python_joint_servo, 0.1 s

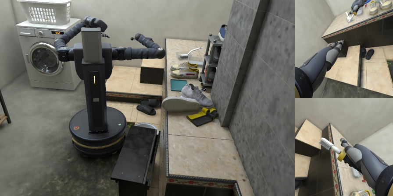R joints 83 101 -68 131 39 -87 62, 415 -546 839, 16 -45 -88, 73 -55 41, 0, tips 65 96 78, 21 43 88, 5 38 83, -11 37 78, -29 43 69. L joints 85 17 -58 80 97 -77 -11, 541 -56 856, -10 -17 -98, -26 96 -14, 30, tips 55 -104 75, 27 -143 97, 4 -153 102, -18 -145 98, -40 -123 85. Torso joints 401. Base. Camera -1691 -51 1564, 83 -20 -53, -20 -98 6
right.servo_j([1.444, 1.763, -1.194, 2.286, 0.678, -1.523, 1.079])
right.gripper.move(0.000)
right.move_thumb(0.065, 0.096, 0.078)
right.move_index(0.021, 0.043, 0.088)
right.move_middle(0.005, 0.038, 0.083)
right.move_ring(-0.011, 0.037, 0.078)
right.move_little(-0.029, 0.043, 0.069)
left.servo_j([1.484, 0.294, -1.013, 1.399, 1.688, -1.342, -0.188])
left.gripper.move(0.030)
left.move_thumb(0.055, -0.104, 0.075)
left.move_index(0.027, -0.143, 0.097)
left.move_middle(0.004, -0.153, 0.102)
left.move_ring(-0.018, -0.145, 0.098)
left.move_little(-0.040, -0.123, 0.085)
torso.move(0.401)
base.move(0.000, 0.000, 0.000)

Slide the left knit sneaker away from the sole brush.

right.servo_j([1.454, 1.615, -1.145, 2.260, 0.780, -1.584, 1.088])
right.move_thumb(0.064, 0.095, 0.080)
right.move_index(0.022, 0.041, 0.082)
right.move_middle(0.005, 0.038, 0.076)
right.move_ring(-0.011, 0.037, 0.073)
right.move_little(-0.029, 0.042, 0.067)
left.move_thumb(0.056, -0.104, 0.075)
left.move_middle(0.004, -0.152, 0.103)
